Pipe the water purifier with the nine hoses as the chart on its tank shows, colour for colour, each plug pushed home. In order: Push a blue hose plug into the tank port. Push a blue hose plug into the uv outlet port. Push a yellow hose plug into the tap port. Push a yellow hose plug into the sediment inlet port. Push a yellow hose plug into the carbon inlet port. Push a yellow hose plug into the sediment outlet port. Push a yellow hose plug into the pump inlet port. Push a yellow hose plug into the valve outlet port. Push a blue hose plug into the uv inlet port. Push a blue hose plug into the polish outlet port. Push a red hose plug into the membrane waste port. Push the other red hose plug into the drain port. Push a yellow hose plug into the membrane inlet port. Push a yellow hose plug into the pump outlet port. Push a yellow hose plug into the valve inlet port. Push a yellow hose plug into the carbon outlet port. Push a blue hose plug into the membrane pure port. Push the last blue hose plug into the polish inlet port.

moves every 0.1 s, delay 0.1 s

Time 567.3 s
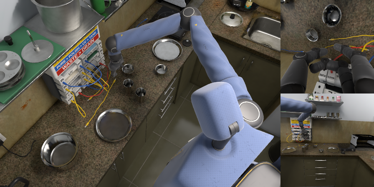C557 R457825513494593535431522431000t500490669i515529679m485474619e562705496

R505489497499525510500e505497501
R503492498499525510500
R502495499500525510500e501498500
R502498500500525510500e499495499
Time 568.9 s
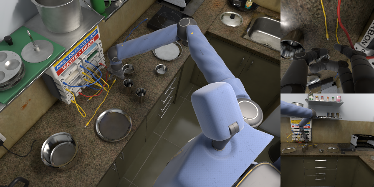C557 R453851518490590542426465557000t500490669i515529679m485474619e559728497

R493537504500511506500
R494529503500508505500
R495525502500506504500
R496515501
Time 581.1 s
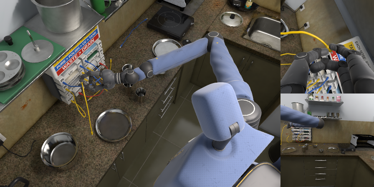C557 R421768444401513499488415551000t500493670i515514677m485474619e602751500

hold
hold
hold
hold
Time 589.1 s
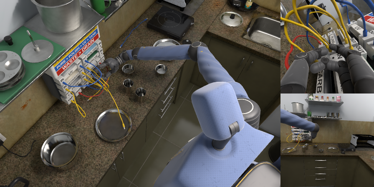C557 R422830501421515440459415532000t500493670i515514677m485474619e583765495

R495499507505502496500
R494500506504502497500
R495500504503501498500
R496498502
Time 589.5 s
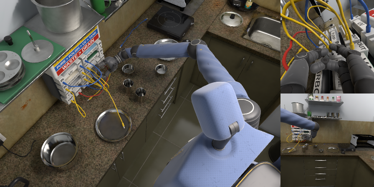C557 R419831504421521443457415529000t500493670i515514677m485474619e581761496

R496499500
R497500498
R497499498
R497498499
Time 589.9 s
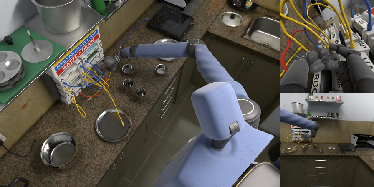C557 R418831505421522443456415528000t500493670i515514677m485474619e580761496

R498498500
R499498500
hold
hold
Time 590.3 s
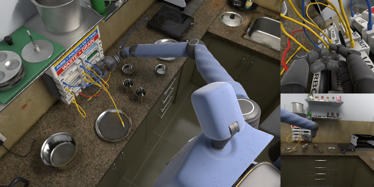C557 R417831505420521443457415529000t500493670i515514677m485474619e579762496

R498498499500500500500
R497498500501501500500
R496498501501503501500
R495497502501504501500
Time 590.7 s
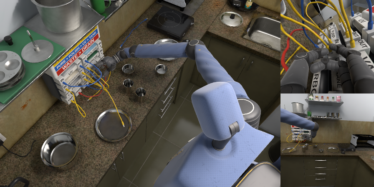C557 R417831505419521445458414529000t500493670i515514677m485474619e580762496

R494498503
R493498504501501500500
hold
hold
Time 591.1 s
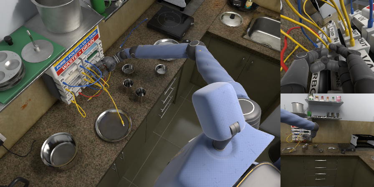C557 R416831506418521447459414530000t500493670i515513676m485474619e580763495

hold
hold
hold
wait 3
Rt500488500i500502499
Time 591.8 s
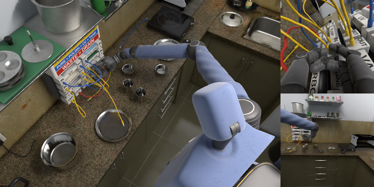C557 R416831506417521448459414530000t500493670i515513676m485474619e580763495

Rt500485500i500513500
Rt500486499i500513500
Rt500490499i500515501
Rt500499500i500515503
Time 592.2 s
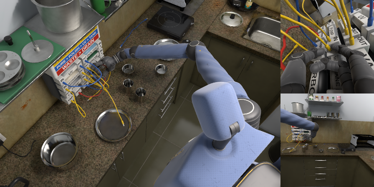C557 R415831507417521448460414531000t500478669i515522675m485474619e580763495

Rt500503501i500514504
Rt500505501i500510504
Rt500503501i500505504
Ri500501504
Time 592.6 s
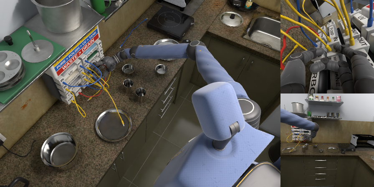C557 R415831507417521448460414530000t500480670i515528678m485474619e580763495

Ri500498503
Ri500496500
Ri500495497
R499499498501499500500i500498496
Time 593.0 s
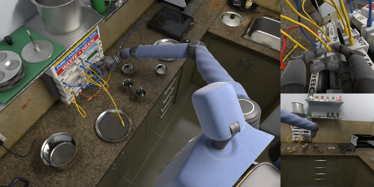C557 R415831507417520448460414530000t500481671i515524680m485474619e580763495

R501499496502503502500i500503497
R504499493503508505500i500504498
R508499489504513509500t500501500i500502501e532518498
R511499487504516512500t500501499e537526494
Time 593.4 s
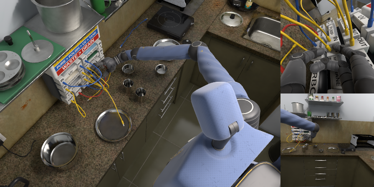C557 R416831506412518456467411531000t500481671i515525676m485474619e589767495

R510499488503514511500t500501499e530528492
R507499491502511508500t500501499
R503499495501506505500i500500501
hold
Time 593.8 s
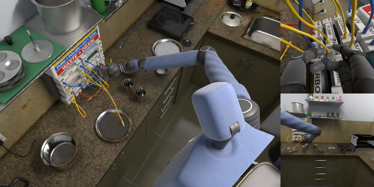C557 R419831502404507474484406531000t500482669i515525677m485474619e599775493

hold
hold
hold
hold
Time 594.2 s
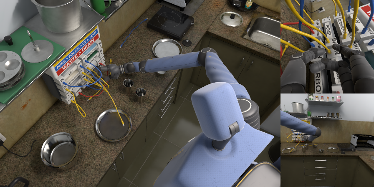C557 R419831502403506474486406531000t500483669i515525678m485474619e600775493

Rt500515498i500481495
Ri500479493
Rt500512499i500479492
Rt500505500i500485494
Ri500486494
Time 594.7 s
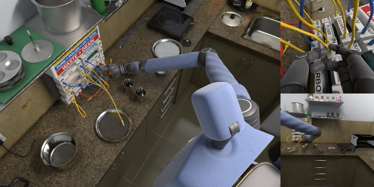C557 R419831502404506474486406531000t500494669i515512675m485474619e600775493

hold
R499498499
Rt500504498
hold
hold
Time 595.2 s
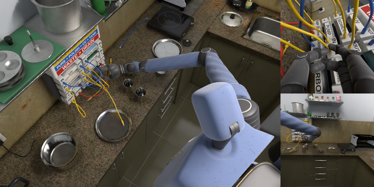C557 R419831502404506474486406531000t500493670i515511675m485474619e600775493

R494499502t500505498
R489499505
R486499506
R485498507t500510495i500483492
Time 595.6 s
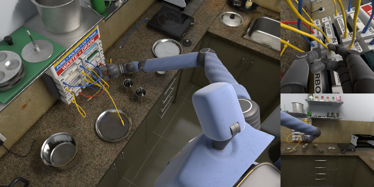C557 R418831503404506474486406531000t500492669i515508673m485474619e597776492

R485498508t500514492i500480489
R487498507t500516491i500480488
R487499507t500520489i500480488
R489498506t500524487
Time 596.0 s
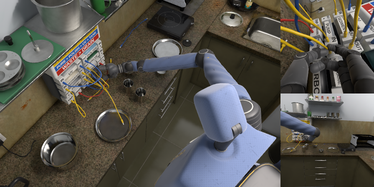C557 R416831504404506473486406531000t500493667i515508671m485474619e594777492

R495498503t500526485i500481490
R501497500
R504496499t500504500i500485497
R504494498t500506497i500486498
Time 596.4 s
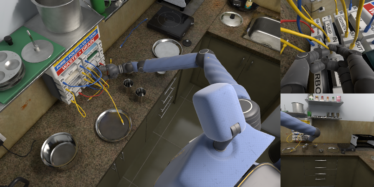C557 R417832503404506474486406531000t500496668i515510672m485474619e597777492

R503494498t500509493
R501496498t500511493
Rt500510494
Rt500506498
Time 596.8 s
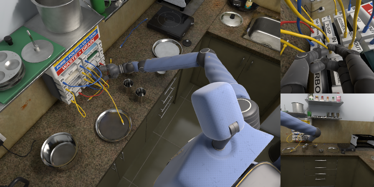C557 R418831503404506474486406531000t500493670i515507674m485474619e598776492

Rt500505499
Rt500504499
Rt500497500i500505503
Rt500497499i500517503
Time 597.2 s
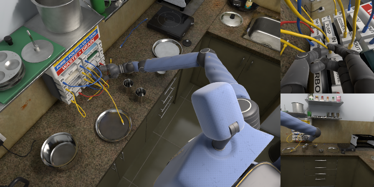C557 R418831503404506474486406531000t500492671i515507675m485474619e598776492

Rt500498499i500516503
Rt500500499i500516502
Ri500510501
hold
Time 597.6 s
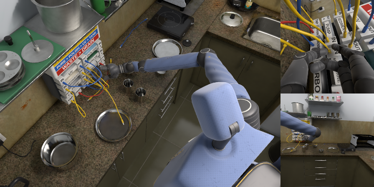C557 R418831503404506474486406531000t500490670i515525678m485474619e598776492

hold
hold
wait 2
R505499501
R512498503e506497501
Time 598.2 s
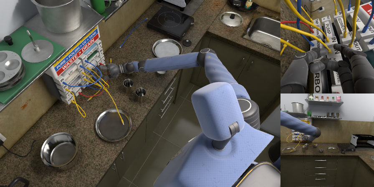C557 R419831504404506474486406531000t500490670i515528678m485474619e599776492

R522496505
R531494506
R543498508
R551501507e540493500
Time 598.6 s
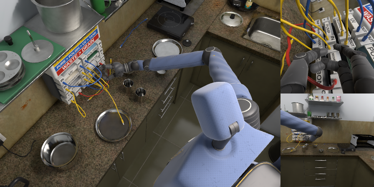C557 R431830507403506475486406531000t500490670i515528678m485474619e610773493

R554503505504499499500
R550500500509498498500
R539496489516496496500
R530493478522495493500
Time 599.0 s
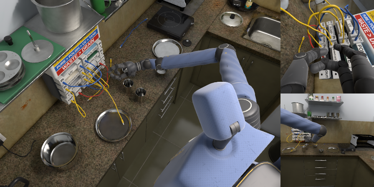C557 R452831507404512474482404520000t500490670i515528678m485474619e628765494

R522491472526493492500e518457508
R519492471527491492500
R517492471527489492500
R516492471526488491500
